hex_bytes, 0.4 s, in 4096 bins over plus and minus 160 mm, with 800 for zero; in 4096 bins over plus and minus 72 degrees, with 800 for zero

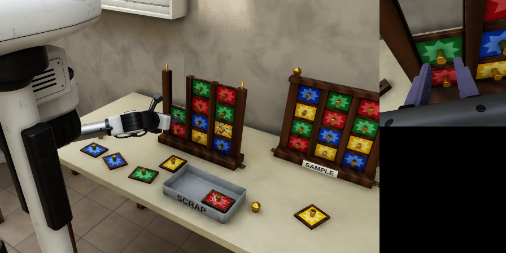R -52 563 1069, 52 33 79, 85 -7 -53, 31. Base. Camera 697, 1 49 87, 100 -2 0

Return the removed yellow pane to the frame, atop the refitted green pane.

72085B72580B5F3537B73800800800
